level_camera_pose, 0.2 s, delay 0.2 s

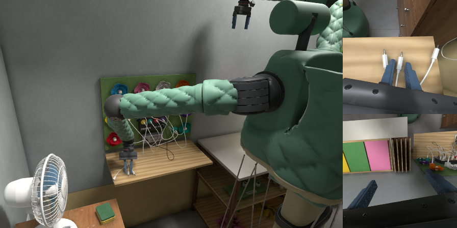R 445 23 1576, 0 100 0, -83 0 -56, 110. L -221 890 1176, 8 83 -55, -99 0 -14, 22. Base. Camera 906, 2 38 92, 100 -5 0
R611506644500600500417500444110 L445723544508583445401500486022 B500500500

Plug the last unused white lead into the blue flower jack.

L445723544508583445401500486000
